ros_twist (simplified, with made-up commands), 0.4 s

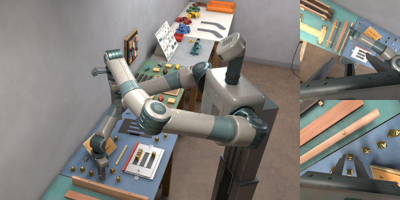R 663 -170 28, -1 0 -100, 31 -95 0, 36. L 569 -103 544, 0 0 -100, 0 -100 0, 128. Base. Camera 729 989 1359, -23 -79 -57, -96 26 3

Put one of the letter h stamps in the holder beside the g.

right_twist: {linear: {x: -0.001, y: -0.001, z: 0.004}, angular: {x: 0.00, y: -0.01, z: 0.00}}
right_gripper: {position: 0.000}
left_twist: {linear: {x: 0.000, y: 0.000, z: 0.000}, angular: {x: 0.00, y: 0.00, z: 0.00}}
left_gripper: {position: 0.128}
cmd_vel: {linear: {x: 0.000, y: 0.000}, angular: {z: 0.000}}
